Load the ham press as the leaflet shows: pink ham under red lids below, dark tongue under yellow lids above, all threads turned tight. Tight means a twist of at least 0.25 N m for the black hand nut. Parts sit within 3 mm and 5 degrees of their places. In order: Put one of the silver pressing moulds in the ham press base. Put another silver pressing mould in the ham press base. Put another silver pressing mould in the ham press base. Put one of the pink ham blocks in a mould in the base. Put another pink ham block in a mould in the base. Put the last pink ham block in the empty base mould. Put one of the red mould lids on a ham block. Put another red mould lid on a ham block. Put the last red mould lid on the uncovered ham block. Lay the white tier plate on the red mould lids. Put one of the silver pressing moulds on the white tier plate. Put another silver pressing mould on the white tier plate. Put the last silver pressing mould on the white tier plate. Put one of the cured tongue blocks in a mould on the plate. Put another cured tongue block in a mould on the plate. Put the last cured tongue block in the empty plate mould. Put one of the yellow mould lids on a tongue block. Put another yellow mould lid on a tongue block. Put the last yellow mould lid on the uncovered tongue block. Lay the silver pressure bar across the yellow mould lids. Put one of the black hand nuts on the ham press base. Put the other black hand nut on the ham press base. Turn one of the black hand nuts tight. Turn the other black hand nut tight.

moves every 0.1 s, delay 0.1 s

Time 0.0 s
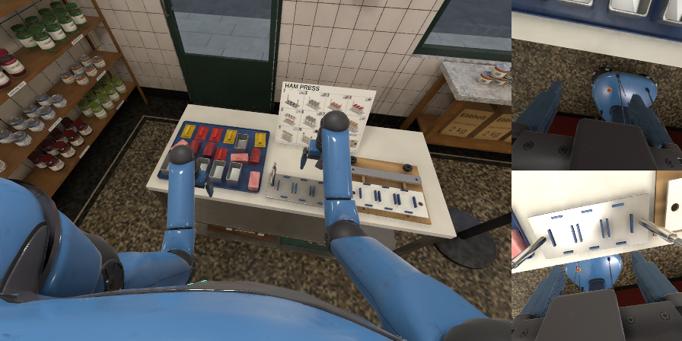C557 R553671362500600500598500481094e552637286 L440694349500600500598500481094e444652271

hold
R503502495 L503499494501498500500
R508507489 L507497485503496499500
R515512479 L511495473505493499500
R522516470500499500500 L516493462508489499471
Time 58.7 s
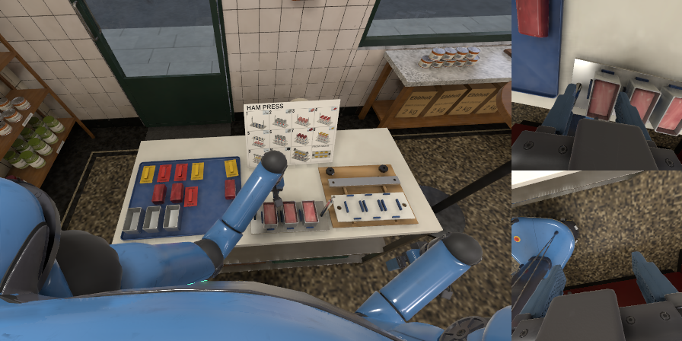C557 R618694281500600500600500505094e555654236 L504688344493600506600506507049e462649277

L450507514506499498500
L450510510505499499500
L450513507505498499500
L451515504504498500500
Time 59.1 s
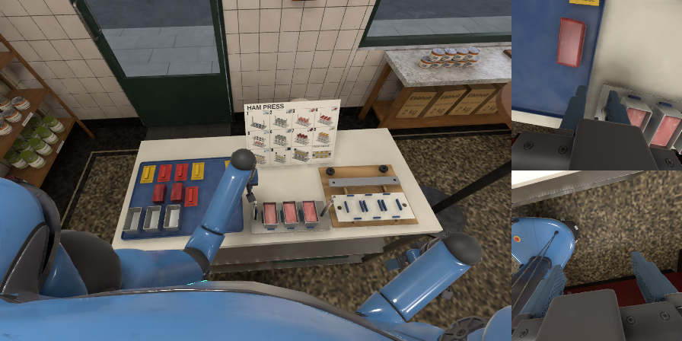C557 R619694281500600500600500505094e556654236 L483691351497599514599502510030e454652272

L451516502504499500500
L450517502504499500500
L450517501503498501500
L450517502503498501500
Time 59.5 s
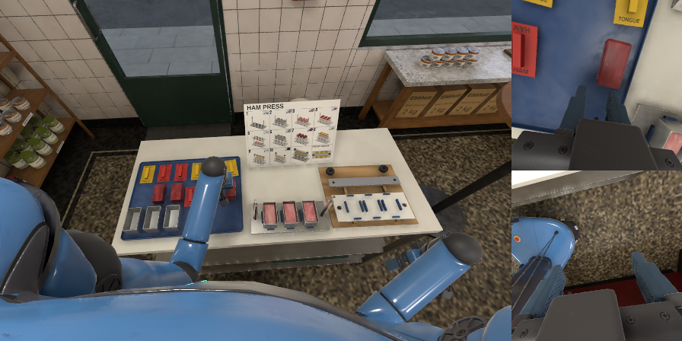C557 R619694281500600500600500505094e555654236 L460698353498598520599500512030e447653263

L451518503503499501500
L452517503503499501500
L454517503
L461515503502499501500
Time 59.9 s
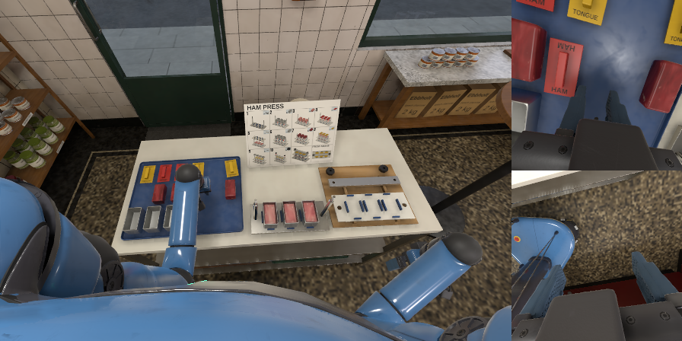C557 R619694281500600500600500505094e555654236 L438705354497597524599500514030e445653260

L472511502
L484506501
hold
hold
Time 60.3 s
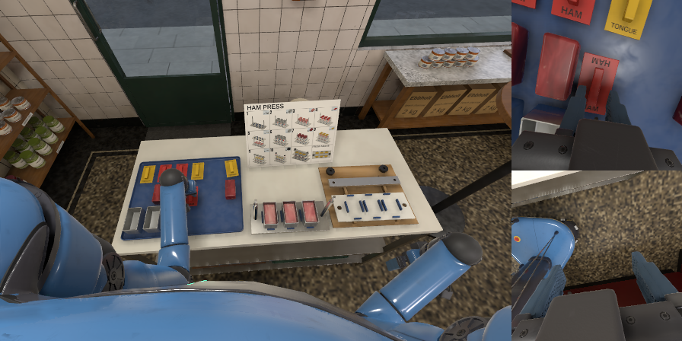C557 R619694281500600500600500505094e555654236 L425710355496597526599500515030e444653262

hold
L500500500
L499501501
L499505502500503500500
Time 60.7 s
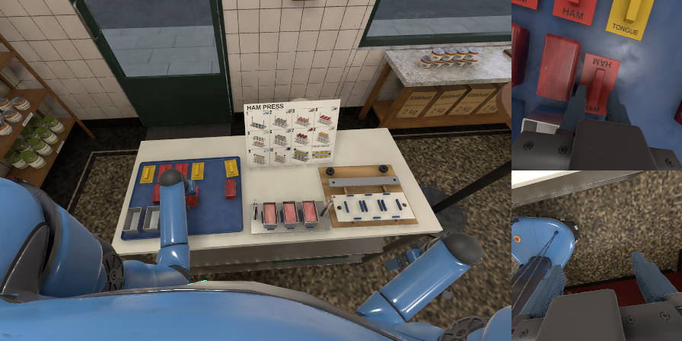C557 R619694281500600500600500505094e555654236 L425710355496597526599500515030e444653262

L500509502500505500500
L500512503
L500513503
L500508502
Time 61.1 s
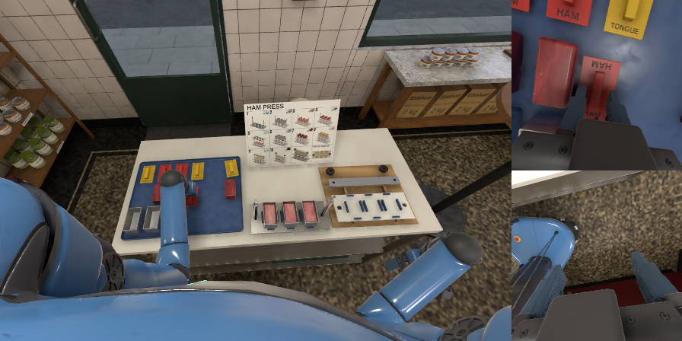C557 R619694281500600500600500505094e555654236 L425714356497597526599500511030e444653263

hold
L500500500
L500500499500500500476
hold
hold
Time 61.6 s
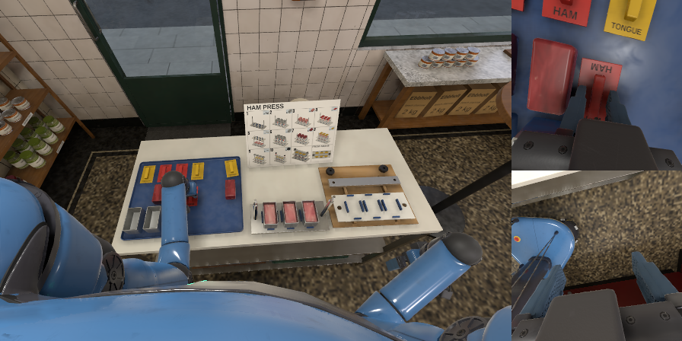C557 R619694281500600500600500505094e555654236 L425716357497597526599500511030e443653264

hold
hold
hold
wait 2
L501490500
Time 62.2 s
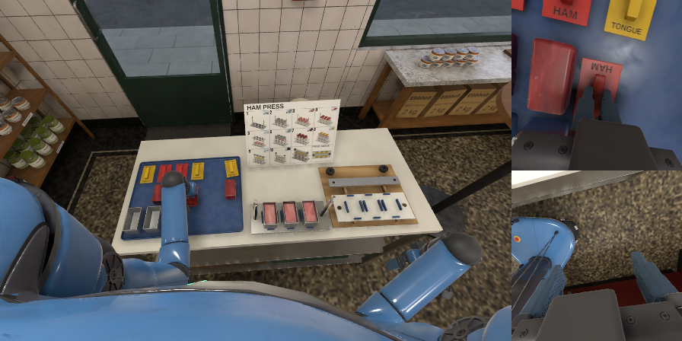C557 R619694281500600500600500505094e555654236 L425716357497597526599500511013e443653263

L505479500
L516472499499501499500
L529470498
L541473498498500500500
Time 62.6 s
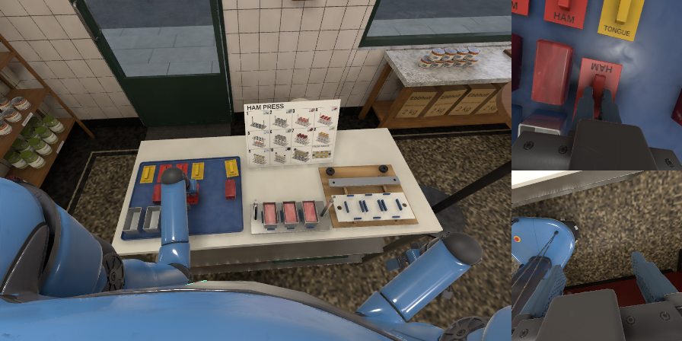C557 R619694281500600500600500505094e555654236 L428709356498597525599500510013e444653263

L548478497498500500500
L551483497498501500500
L552487498
L553490498499501500500
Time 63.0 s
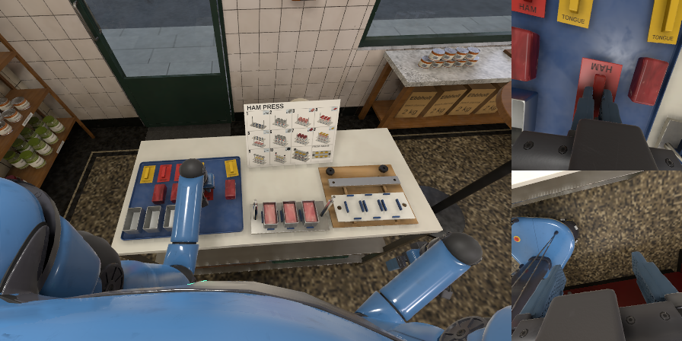C557 R619694281500600500600500505094e555654236 L448699355497597523600501510013e446653263

L554493497499501500500
L554495497499501500500
L554496497500502500500
L554496497
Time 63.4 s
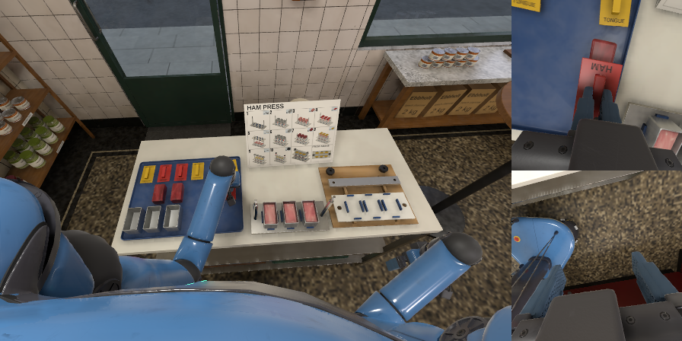C557 R619694281500600500600500505094e555654236 L472695354496598522600502509013e450653266

L555496497501501499500
L554497495501501499500
L553497494501501499500
L553496492501501499500
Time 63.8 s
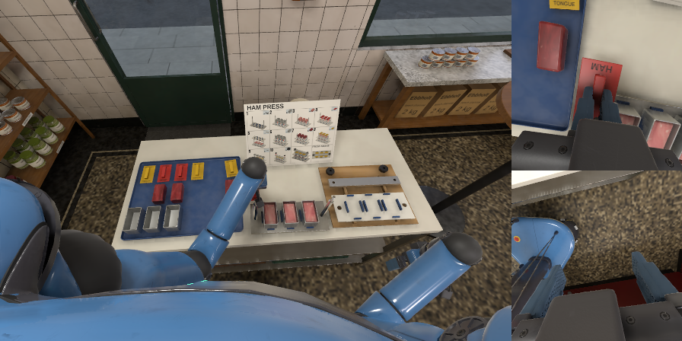C557 R619694281500600500600500505094e555654236 L496694352496597523600502507013e456651272

L553496490501501499500
L553497487501501499500
L552498485501501499500
L551500483
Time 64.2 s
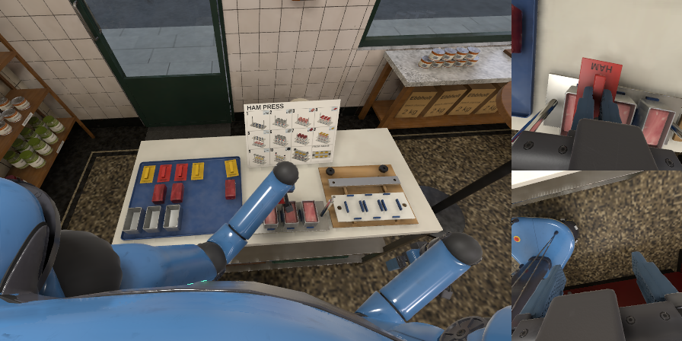C557 R619694281500600500600500505094e555654236 L520692347497597525600501506013e467648276

L549503481500501499500
L545508480
L538511480501501499500
L527511484
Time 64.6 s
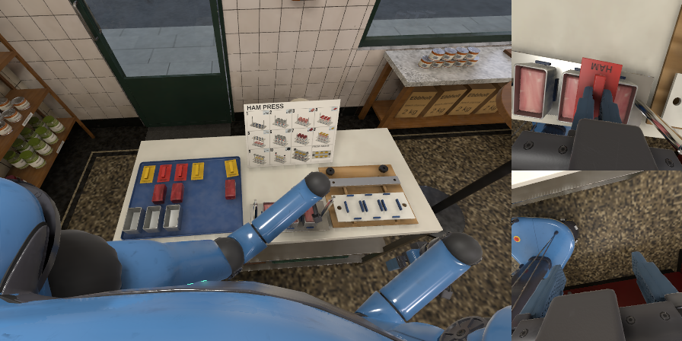C557 R619694281500600500600500505094e555654236 L539693340498597525600501505013e478644278

L516509490500500499500
L508506494
L503503497
L501502499
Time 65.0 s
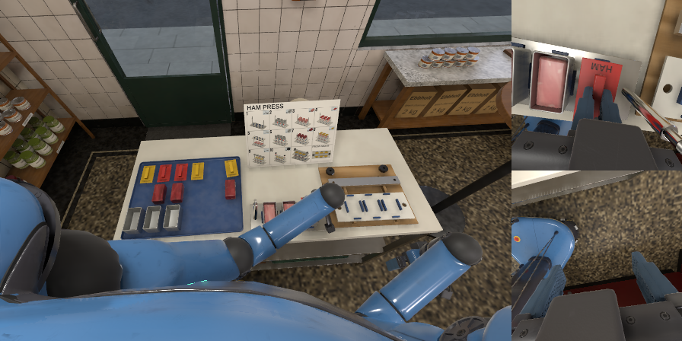C557 R619694281500600500600500505094e555654236 L550698334499597526600500505013e482643277

hold
hold
hold
L501503500
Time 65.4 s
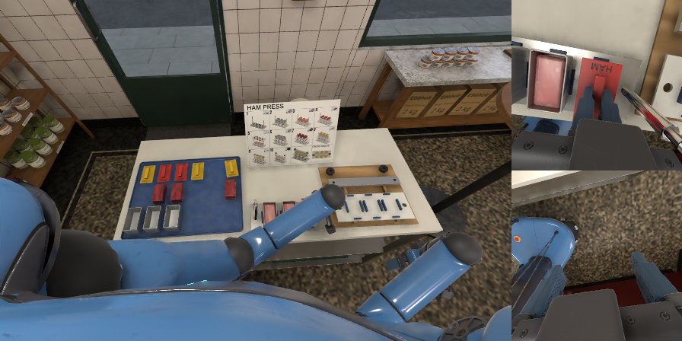C557 R619694281500600500600500505094e555654236 L550699334499597526600500504013e483643277

L502507500
L502508500
L501507500
hold
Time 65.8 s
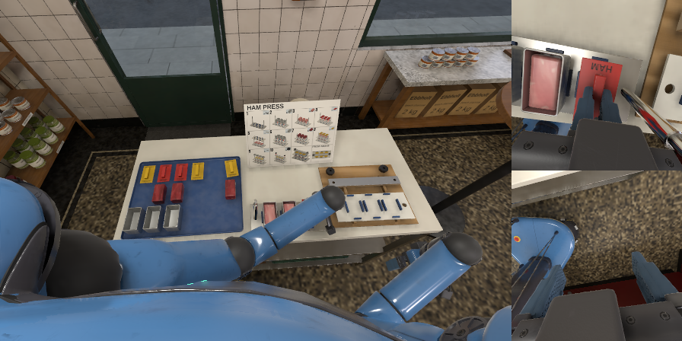C557 R619694281500600500600500505094e555654236 L551702334499597526600500505013e484642277

L499501499
hold
hold
L500500500500500500517
hold
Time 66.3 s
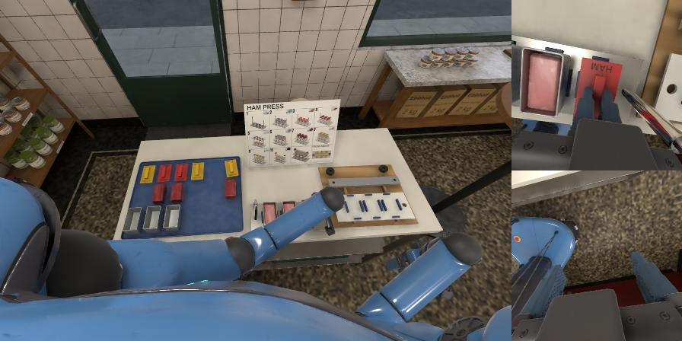C557 R619694281500600500600500505094e555654236 L551703333499597526600500504013e483642277

hold
hold
L500498500
L499489500
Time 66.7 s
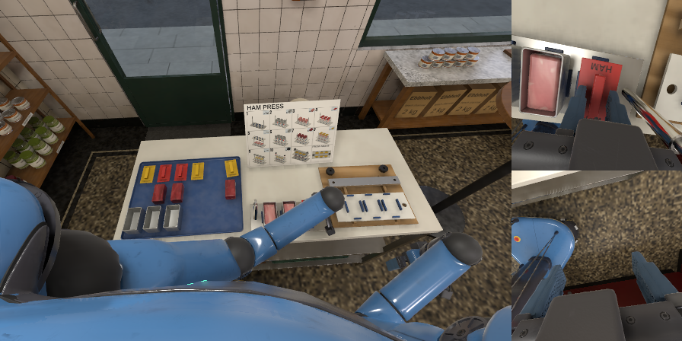C557 R619694281500600500600500505094e555654236 L551703334499597526600500504030e483642277

L496479501
L487474505
L477473509
L464478514
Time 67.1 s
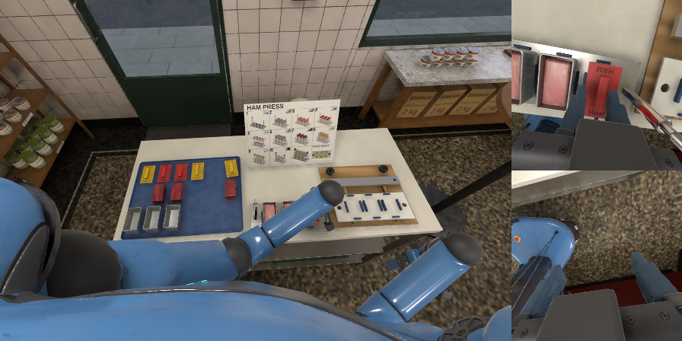C557 R619694281500600500600500505094e555654236 L547693335499597526600500504030e481643277

L454485517
L450491518
L449495519
L449499519
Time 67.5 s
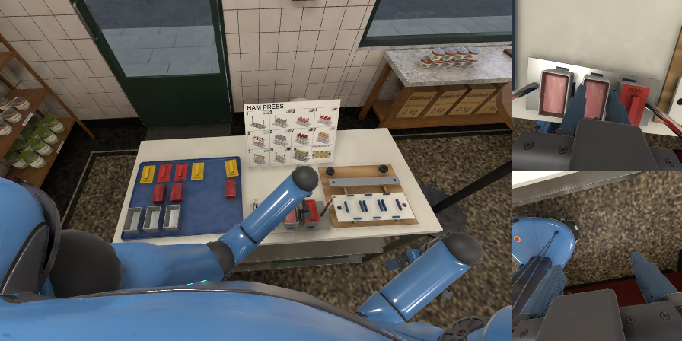C557 R619694281500600500600500505094e555654236 L527687343499597526600499504030e471647276

L449502519
L450504519
L450506519500499500500
L449507519
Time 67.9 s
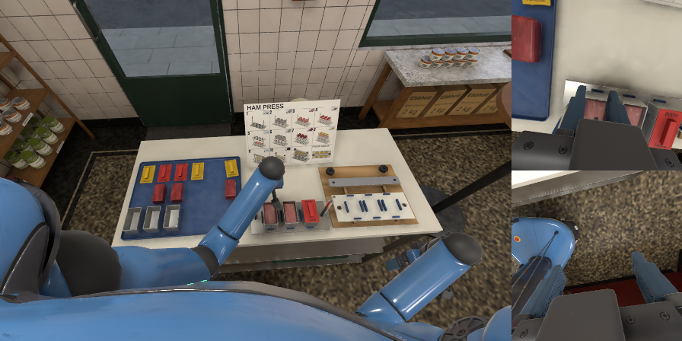C557 R619694281500600500600500505094e555654236 L507688350499597526600500504030e460650274

L449508518
L450509518
L450510518
L450510518500499501500
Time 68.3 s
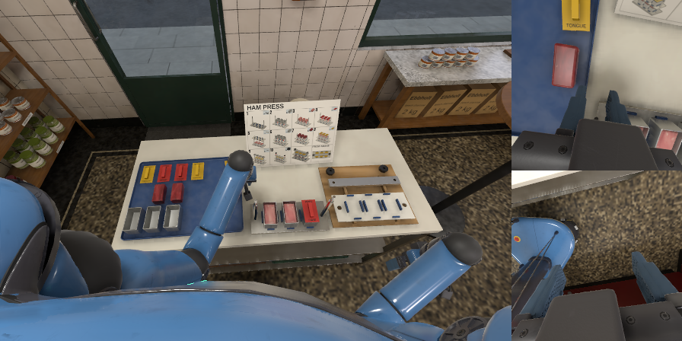C557 R619694281500600500600500505094e555654236 L485691359500597525600499505030e454651272

L451509518
L451508519
L450509519
L450509519
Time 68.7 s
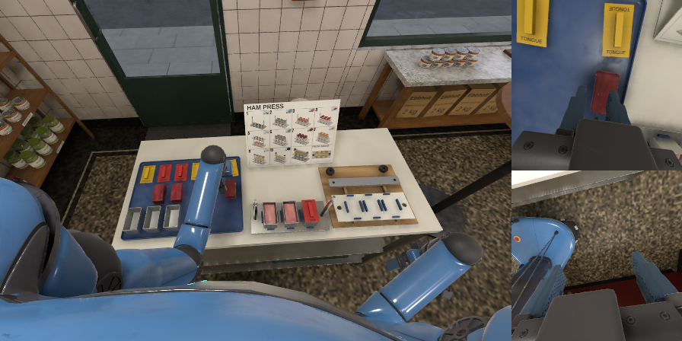C557 R619694281500600500600500505094e555654236 L459696368499597525600499506030e449651274

L451509518
L451510518
L450512519501499501500
L451513518
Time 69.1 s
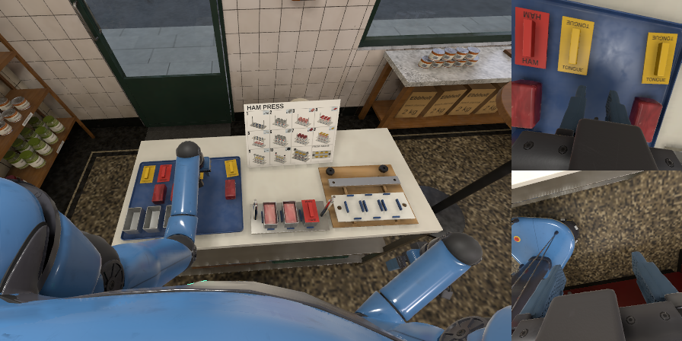C557 R619694281500600500600500505094e555654236 L437701376499597525600500506030e444650281

L452513518
L454514518
L458514516
L467512512
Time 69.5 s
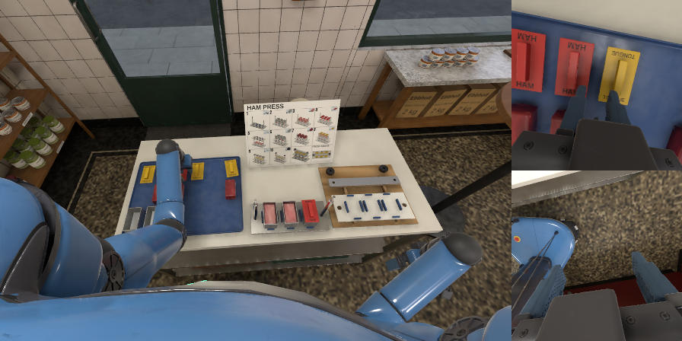C557 R619694281500600500600500505094e555654236 L416707384499597526600500506030e437646290

L479508508
L490503504
hold
hold
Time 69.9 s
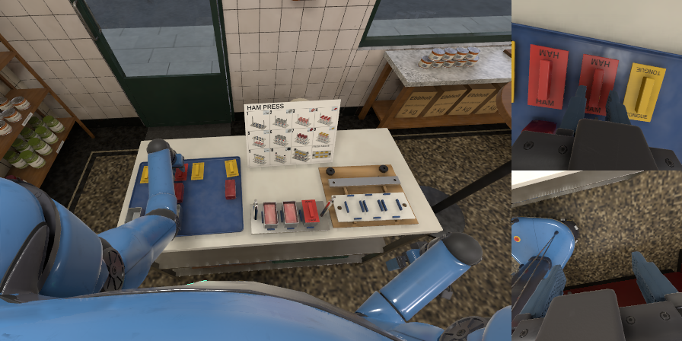C557 R619694281500600500600500505094e555654236 L408711387498597526600500506030e433642296

hold
L500506502
L499513503500499500500
L500514503
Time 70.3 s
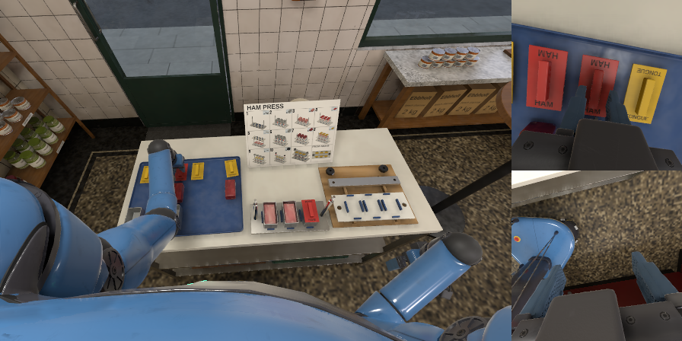C557 R619694281500600500600500505094e555654236 L408712388498597526600500507030e432642297

L500511503
L500505502
L500501500
hold
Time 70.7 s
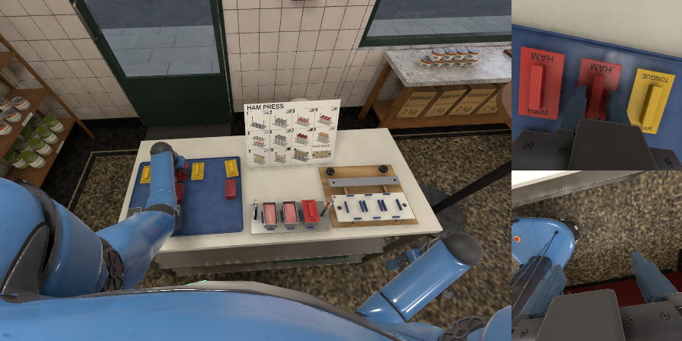C557 R619694281500600500600500505094e555654236 L408716389498597526600500507030e432640299

L500500499500500500476
hold
hold
hold
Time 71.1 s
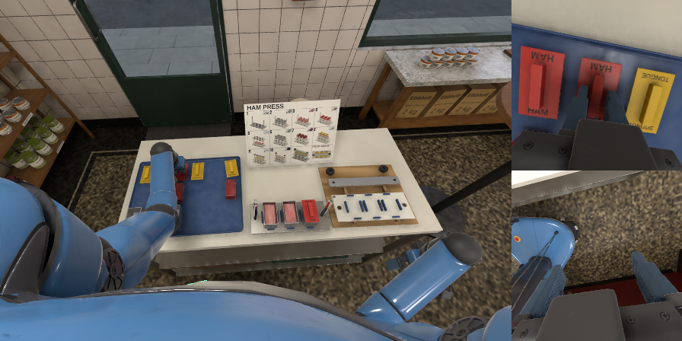C557 R619694281500600500600500505094e555654236 L408716389498597526600500507019e432640299

hold
hold
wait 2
L501489500
L504478499
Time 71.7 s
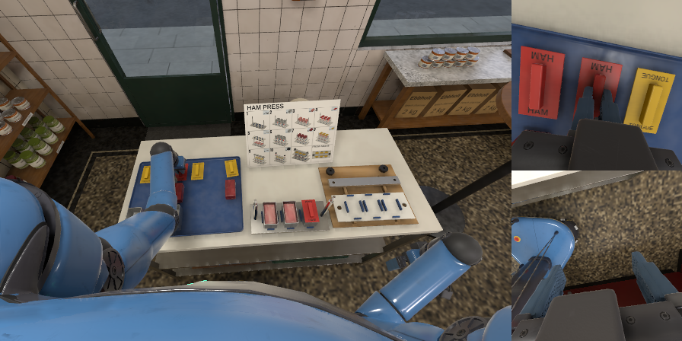C557 R619694281500600500600500505094e555654236 L408716388498597526600500507013e432640299

L513469496499500499500
L525464492498500499500
L536467487
L542473485498501500500
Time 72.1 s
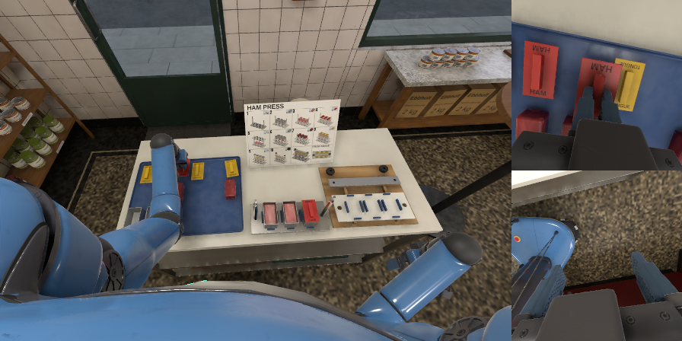C557 R619694281500600500600500505094e555654236 L416702386498597525600500508013e435643295

L546479485
L549484485500501500500
L550489484501501500500
L550491484
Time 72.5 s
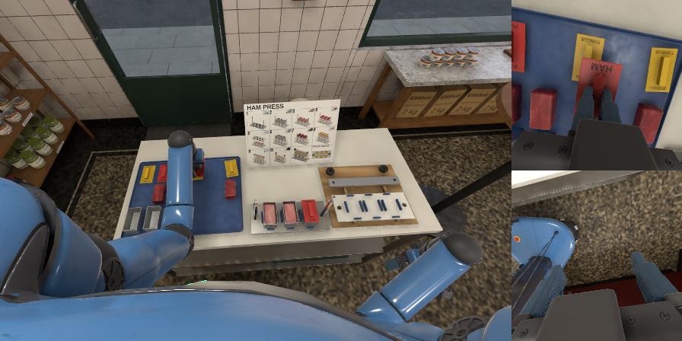C557 R619694281500600500600500505094e555654236 L436693379498597524600500506013e442647287

L550492484501501500500
L550492484
L551491485
L551491485
